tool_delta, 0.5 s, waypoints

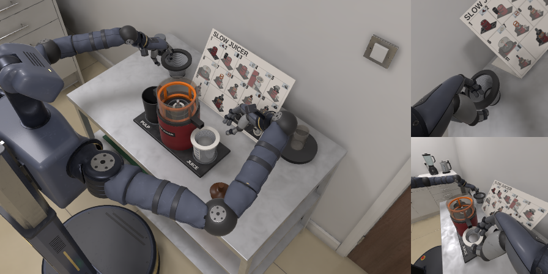R 81 953 750, -64 77 -2, -3 0 100, 26, tips 15 26 124, 24 67 126, 6 67 125, -10 40 66, -21 39 60. L -177 1141 1265, 12 99 7, -87 14 -48, 35, tips 15 -22 124, 23 -71 125, 6 -72 125, -10 -40 66, -22 -39 60. Base. Camera 1245, 1 80 60, 100 -1 0

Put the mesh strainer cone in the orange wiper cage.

R500500500500500500501t500500500i500500500r500500500l500501499 L500501513501500499485t500493500i500510500m500508500r500501500l500500500 B500500500
